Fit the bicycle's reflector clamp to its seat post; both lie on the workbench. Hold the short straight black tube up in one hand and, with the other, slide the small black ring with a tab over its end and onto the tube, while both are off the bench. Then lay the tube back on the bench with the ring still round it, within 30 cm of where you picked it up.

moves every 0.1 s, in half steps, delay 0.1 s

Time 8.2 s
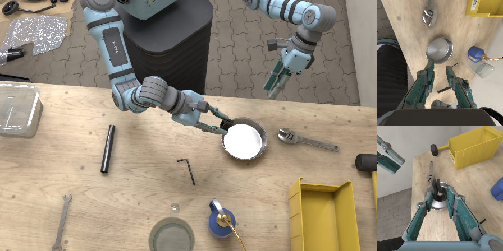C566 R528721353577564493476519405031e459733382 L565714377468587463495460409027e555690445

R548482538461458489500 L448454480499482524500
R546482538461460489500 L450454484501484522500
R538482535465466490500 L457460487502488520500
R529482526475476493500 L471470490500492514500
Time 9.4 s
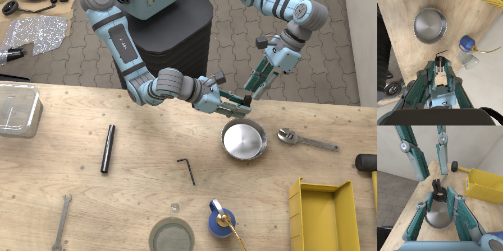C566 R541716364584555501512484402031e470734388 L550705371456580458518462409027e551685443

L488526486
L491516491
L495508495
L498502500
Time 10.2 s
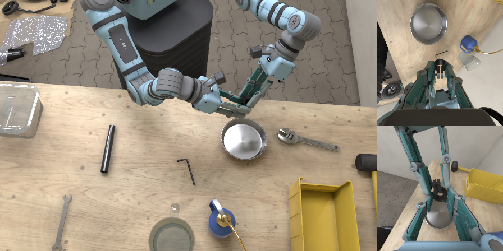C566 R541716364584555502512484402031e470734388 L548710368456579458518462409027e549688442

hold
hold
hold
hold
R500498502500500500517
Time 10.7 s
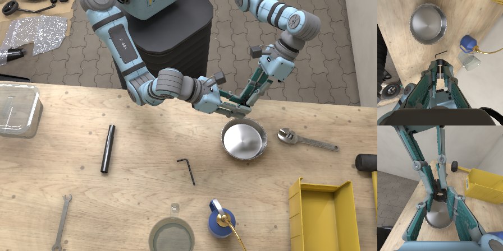C566 R541716363584555501512484402031e470734388 L548710368456579457518461410013e549689442

hold
hold
R500500500
R492496499
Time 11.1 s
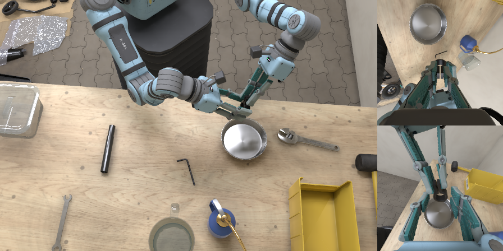C566 R541716364584555501512484402048e470734388 L548710368456579457518461410013e549689442

R476486499
R466478500
R464476500
R474482501
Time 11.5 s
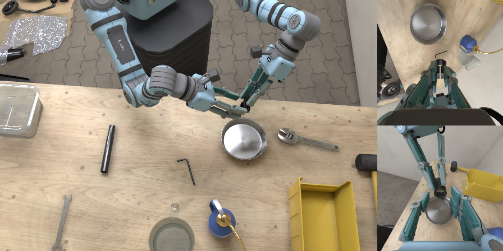C566 R536713364584555501512484402048e467733385 L548710368456579457518461410013e549689442

hold
R498498500
hold
hold
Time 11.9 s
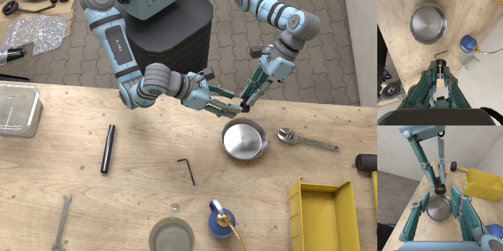C566 R533711363584555501512484402048e465732383 L548710368456579457518461410013e549689442

R500496500 L498496500
R500484502e500484500 L498482500e500482500
R500466502e500466500 L500466502e500466500
R500450502e500452498 L502448502e500448500
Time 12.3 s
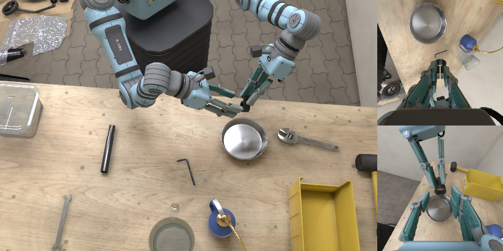C566 R534709363584555502512484402048e465731383 L548708368456579457518461410013e549688442

R500446502e502448496 L500446502e500442500
R500450500e502450498 L500448500e500446500
R500454500e500454500 L500454500e500454500
R500456500e498456500 L500456500e500458500
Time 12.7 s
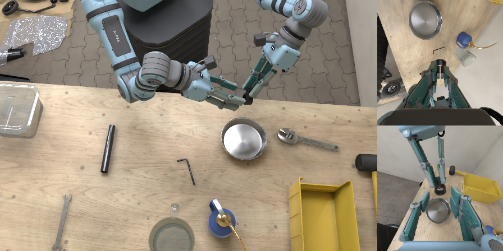C566 R534698363584555502512484402048e465721382 L548697368456579457518461410013e549677442

R498460500e498460502 L500462500e500462500
R500470500e496466503 L500470500e498472498
R500486502e495482505
hold
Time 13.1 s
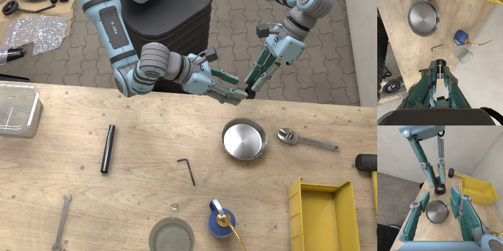C566 R534691363583555502512484402048e465712383 L548689368456579457518461410013e549669442

hold
hold
hold
R485502490507510505494
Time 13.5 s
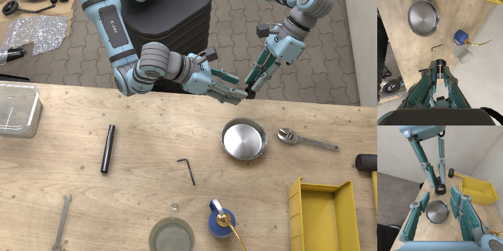C566 R533691363583555502512484402048e464712383 L548690368456579457518461410013e549669442

R466508482515520508500
R447524472523532513500
R432542466526542515500
R424552465528546517500
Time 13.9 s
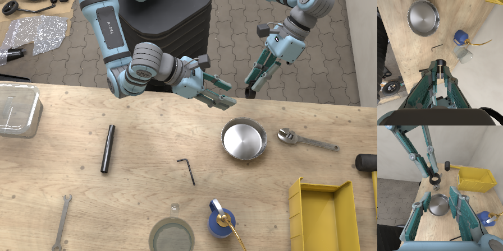C566 R526694359580560495496496400042e460712381 L548690368456579457518461410013e549669442

R419558468528548517500
R419558472526548517500
R416558476526548517500
R412558479524550519500
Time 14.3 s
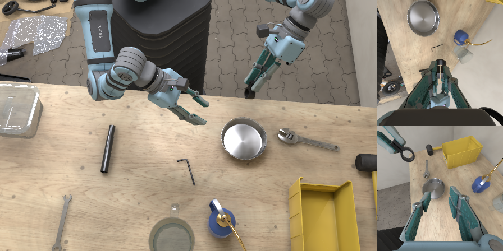C566 R507708352566572481459514410042e440716380 L548690368456579457518461410013e549669442

R410558481522550519500
R405558485520550518500
R401558488520552520500
R398554492516552520500
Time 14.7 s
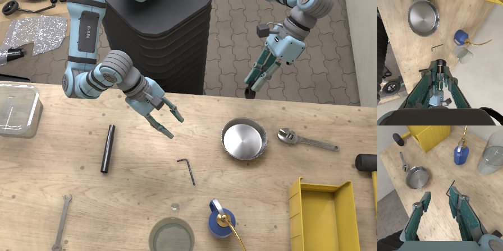C566 R491718349551581472432519429042e427716381 L548690368456579457518461410013e549669442

R396554496514554522500
R395552500512554522500
R395548502508552521500
R395548506505550523500
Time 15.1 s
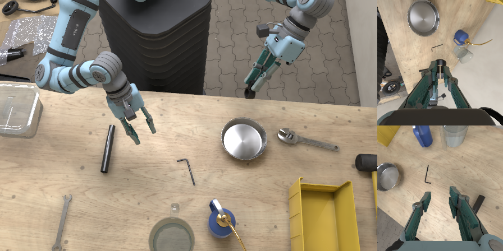C566 R470729349528589464409513462042e409712384 L548690368456579457518461410013e549668442

R394548510503548523500
R396552510501546522500
R400554510500544520500
R424550509498532516500
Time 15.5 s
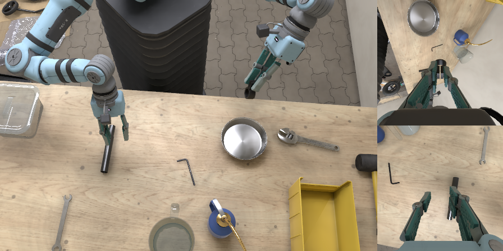C566 R449739350502592460400500494042e393701389 L548690368456579457518461410013e549668442

R453540504499518512500
R478524501
R492508501
hold
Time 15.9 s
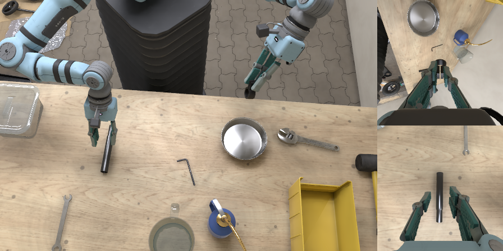C566 R440747351492591459400493506042e388697391 L548690368456579457518461410013e549669442

hold
R500518500500502500500
R500540496
R499558492
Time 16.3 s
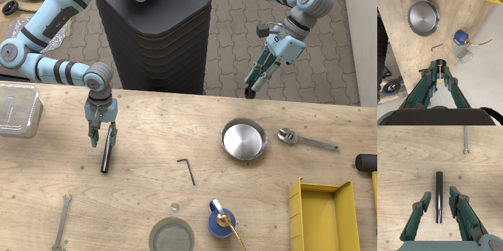C566 R440749351491591460400493507042e388699392 L548690368456579457518461410013e549668442

R499562492
R499554492500500502500
R499540494
R500526496
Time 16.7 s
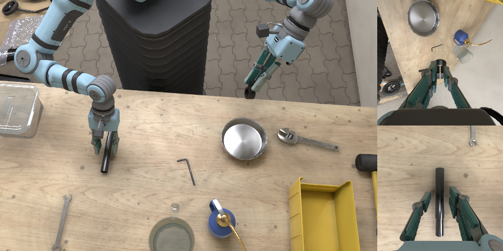C566 R440761348490591460401492507042e392712399 L548690368456579457518461410013e549669442

R500518498
R500512498
hold
hold
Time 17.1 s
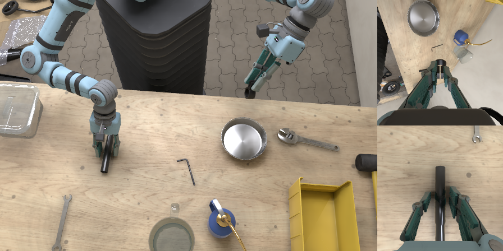C566 R440764348490591460401492507042e394717401 L548690368456579457518461410013e549668442

hold
R500498502500500500460
R500498502500500500460
R500500500500500500460
R500500500
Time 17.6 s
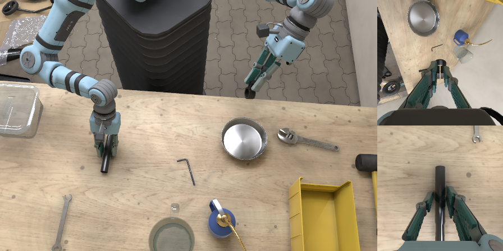C566 R440764348490591460401492507024e394717401 L548690368456579457518461410013e549668442

hold
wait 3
R500482500
R500464500
R502440498500502498500
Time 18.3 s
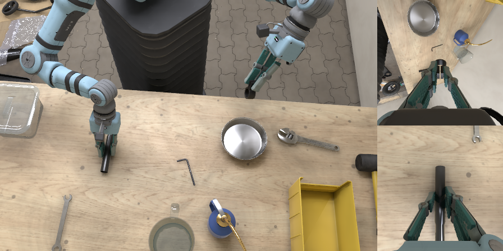C566 R440763348490591460401492507024e393716401 L548690368456579457518461410013e549669442

R505426495501508494500
R516428486500524484500
R529442477499540476500
R537460474500548470500
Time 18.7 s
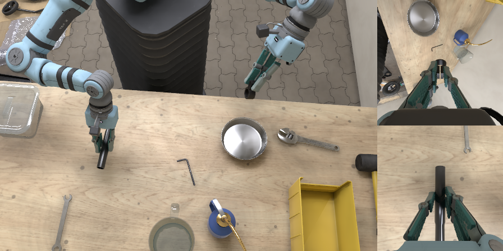C566 R441750347492592461401498514024e391704393 L548690368456579457518461410013e549668442

R539474476500550468500
R543482479502550468500
R547484481504550468500
R552488484508550467500
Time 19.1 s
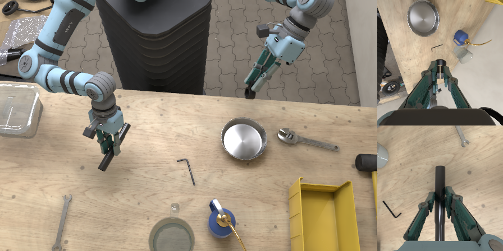C566 R449744342499593464414518548024e399710389 L548690368456579457518461410013e549669442

R556490487510548467500 L502498502
R562492487512548465500 L506492501497504496500
R568492490514546465500 L510486497489510489500
R575494493518544466500 L521486494484516484500
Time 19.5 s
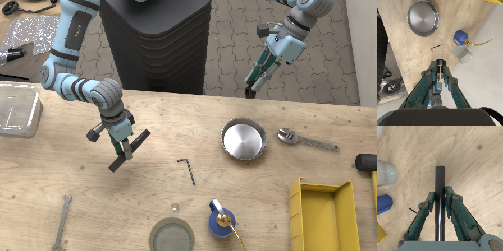C566 R460742339509595470442530576024e412716386 L548689368456579457517460410013e550668442

R583492496522544466500 L531490494480520480500
R595490499524544467500 L539496493479520477500
R602488504526540469500 L541500491479520477500
R611484511530536471500 L540504489479520475500
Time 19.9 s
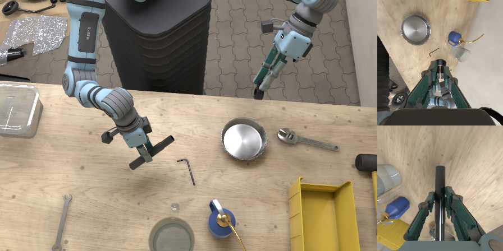C566 R476741337523595480476526594024e428719384 L554687366461579452499448415013e551666443

R617480516534534472500 L539506491479520475500
R616476522533530476500 L537508490481520474500
R616474526533524478500 L537510490481520474500
R611472531532518484500 L535512492483520474500
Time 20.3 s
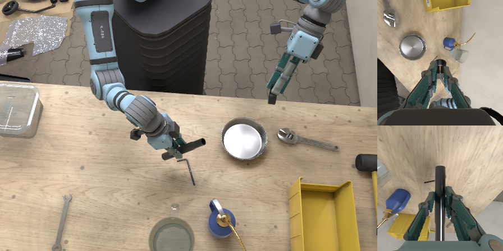C566 R500738340537593495503504600024e448718383 L562689364467578447477438425013e553665444

R611468535532514486500 L535512492481520474500
R608464541529512489500 L535514492483520472500
R603464547527510493500 L535518492483520472500
R601462552527506497500 L533520492485520472500
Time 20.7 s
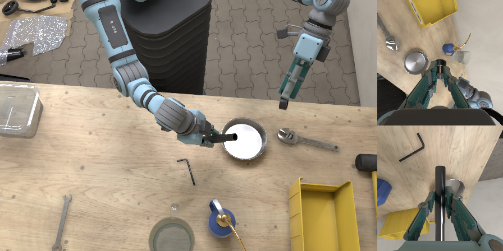C566 R522732347545588511514480597024e466710383 L569692362473576441455436438013e555667445

R598462556524504499500 L531522494485518472500
R596464560524502503500 L525526497485518472500
R590468559520500504500 L518530498485518472500
R571478547513498506500 L510526499489516476500
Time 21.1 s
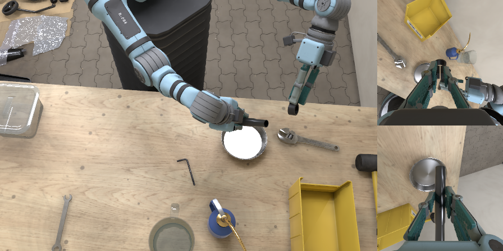C566 R543725358545585527517462591024e482698386 L575696361480575437435442452013e557673446

R549490532508498503500 L502522500492512483500
R524498515 L498512502
hold
hold
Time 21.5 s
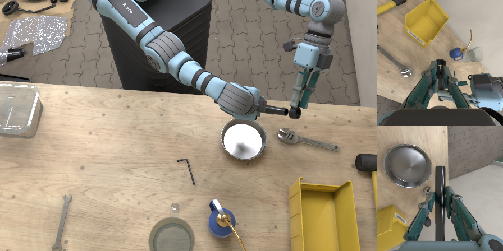C566 R554723366542585534518456588024e489687388 L577701361484573434424448462013e556681446

R498500498500500500500
hold
hold
hold
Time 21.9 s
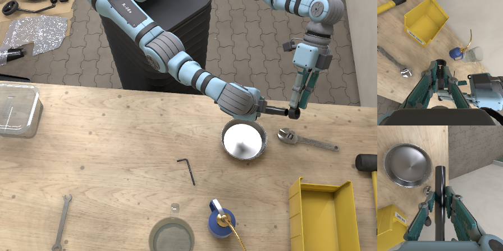C566 R554723365542584533518456588024e489687388 L577701361484573434424448461013e556681446

hold
hold
L498498502
hold
hold
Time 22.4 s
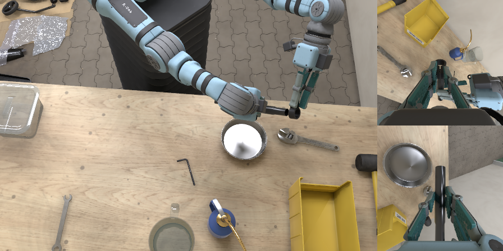C566 R554723365542584533518457588024e489687388 L577701361484573434424448461013e556682446

hold
L498500502
L494502501500500498500
L492506501500502498500
L492508503
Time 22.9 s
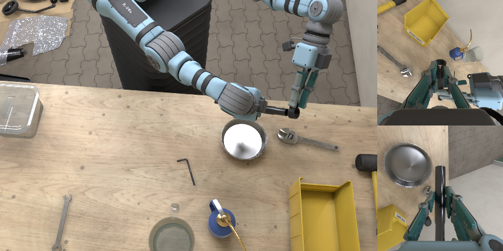C566 R554723365542585533518457588024e489687388 L576701361484573434423448462013e555683446

L491508505
L491506505
L491508505
L491506507
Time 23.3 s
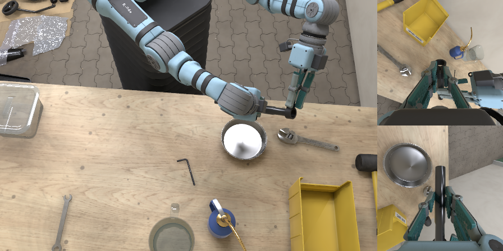C566 R554723365542585533518457588024e489687388 L574703362484573434423448462013e555686446

L491506507
L491508505
L491508505
L491508507
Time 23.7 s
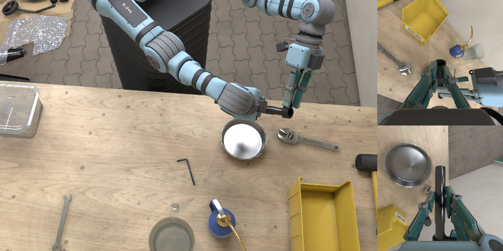C566 R554723365542585533518457588024e489687388 L573704363484573434423448462013e553689446

L491506507
L491506505
L491506505
L491508507
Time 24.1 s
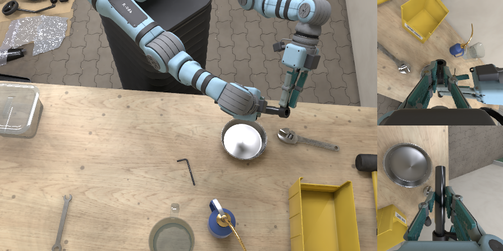C566 R554723365542585533518457588024e489687388 L571706364484573434423448462013e552693447

L491508507
L491508505
L491506505
L491506505
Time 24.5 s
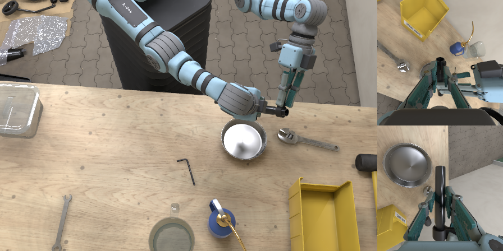C566 R554723365542585533518457588024e489687388 L569707365484573434423448462013e551695447

L491506505
L491508505
L493506505
hold
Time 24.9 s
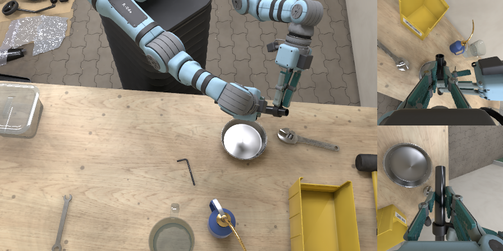C566 R554723365542585533518456588024e489687388 L568709366484573434423448462013e549698447

hold
L500500502500500500532
hold
hold
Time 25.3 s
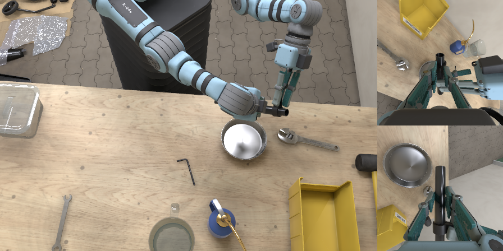C566 R554723365542585533518457588024e489687388 L568709367484573434423448462020e549699448

hold
hold
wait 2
L501494506
L503486512
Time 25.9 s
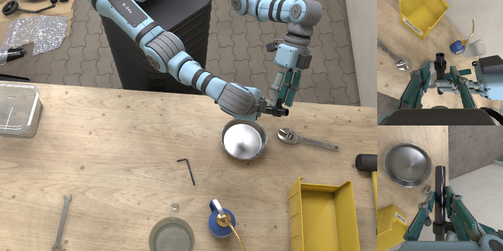C566 R554723365542585533518457588024e489687388 L568709367484573434423448462045e549699448

L504480519
R496498500500500498500 L503476523
R477496489499496492500 L505474525
R454496476498492484500 L507472527
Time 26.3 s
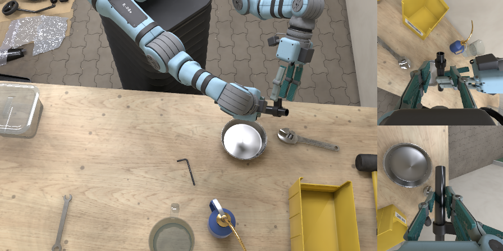C566 R554723365542584533517456588024e489687388 L569705370484573434423449462045e550699448

R430506463491484477500 L512470532
R410518457483478472500 L518470536
R398522458475472471500 L523470541
R393520465469468472500 L525474541
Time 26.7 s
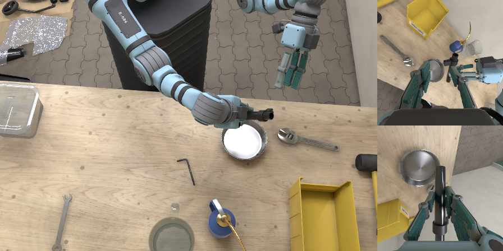C566 R542724358552580531503462592024e478701384 L571700376484573433423448462045e554698450

R395516471464466478500 L524480537
R394512473460466481500 L519486528
R394510475457466487500 L510492515
R396510478457466491500
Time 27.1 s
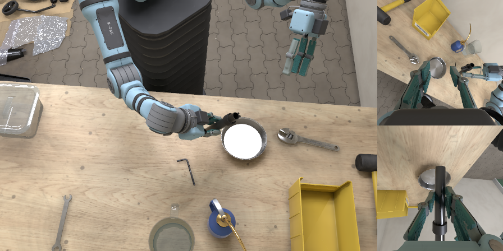C566 R520727352559577523477489597024e457713381 L576695384484573433423448462045e559697453

R396512476454464497500
R396514476454464501500
R396518476455466507500
R394522475456466513500
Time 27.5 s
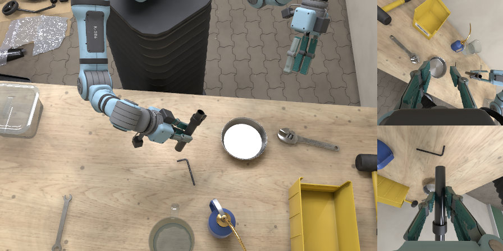C566 R496730346558581510452524584024e429715380 L576695384484573434423448462045e560697454

R394528473458466517500
R390534475459468523500
R392538477464470528500
R393540481468470530500
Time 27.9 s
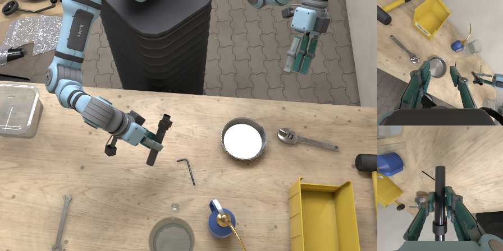C566 R477735341548588498433538564024e413711382 L576695384484573434423448462045e560697454

R391542485472470535500
R392542491475470539500
R394542495479468542500
R395544500483466544500
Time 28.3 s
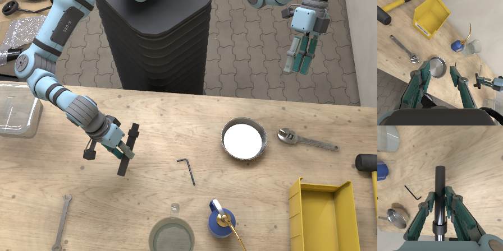C566 R455744338528595487413530540024e397702386 L576695384484573434423448462045e560697454

R401542506487466545500
R406542509491466543500
R424538511496472536500
R446530510499482528500
